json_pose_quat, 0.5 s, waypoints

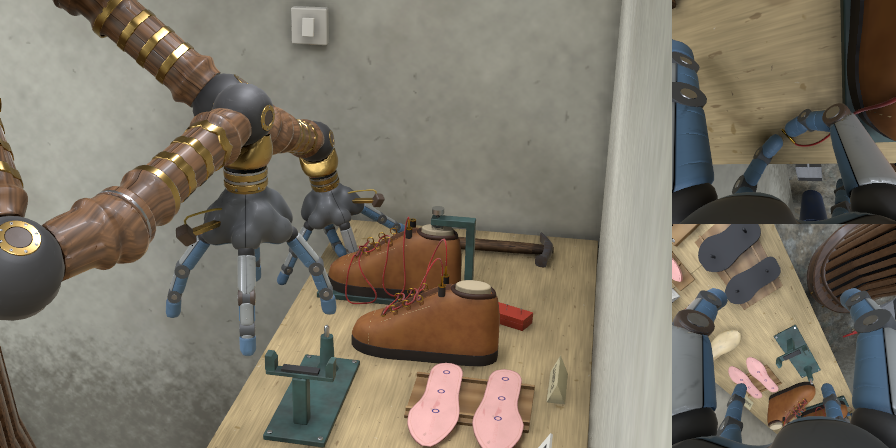R 467 -260 1074, 0 0 -100, 0 100 0, 195, tips 0 -110 179, 109 0 179, 0 109 179, -109 0 179. L 630 464 804, 23 8 -97, 34 -94 0, 12, tips 0 16 163, 141 0 162, 0 -16 163, -144 0 159. Base. Camera 549 -1653 1790, 3 92 -39, 100 -3 -1
{"right": {"position": [0.467, -0.260, 1.074], "rotation": [0.001, 0.000, -1.000, 0.000], "gripper": 0.195, "thumb": [0.000, -0.110, 0.179], "index": [0.109, 0.000, 0.179], "middle": [0.000, 0.109, 0.179], "ring": [-0.109, 0.000, 0.179]}, "left": {"position": [0.630, 0.464, 0.804], "rotation": [0.020, -0.978, -0.172, -0.120], "gripper": 0.012, "thumb": [0.000, 0.016, 0.163], "index": [0.141, 0.000, 0.162], "middle": [0.000, -0.016, 0.163], "ring": [-0.144, 0.000, 0.159]}, "base": [0.000, 0.000, 0.000]}

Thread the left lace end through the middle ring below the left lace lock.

{"left": {"position": [0.618, 0.459, 0.808], "rotation": [0.025, -0.974, -0.171, -0.148], "gripper": 0.013, "index": [0.146, 0.000, 0.157], "ring": [-0.146, 0.000, 0.158]}}
